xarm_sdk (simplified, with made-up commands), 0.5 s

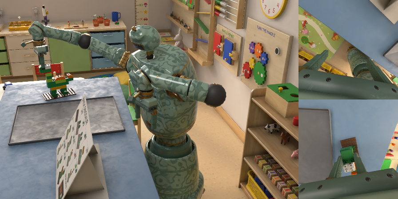R 546 -546 208, 1 3 -100, -10 -99 -3, 31. L 393 300 163, 0 0 -100, 0 -100 0, 110. Base. Camera 1142 1389 893, -52 -74 -43, -82 58 0
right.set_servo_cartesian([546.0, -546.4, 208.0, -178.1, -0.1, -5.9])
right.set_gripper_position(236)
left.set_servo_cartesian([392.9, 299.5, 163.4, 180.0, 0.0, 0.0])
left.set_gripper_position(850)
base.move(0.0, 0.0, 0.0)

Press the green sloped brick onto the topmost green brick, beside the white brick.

right.set_servo_cartesian([540.9, -545.8, 194.4, -178.1, 0.0, -5.9])
right.set_gripper_position(0)
left.set_servo_cartesian([393.1, 299.4, 163.3, 180.0, 0.0, 0.0])
base.move(0.0, -0.1, 0.0)
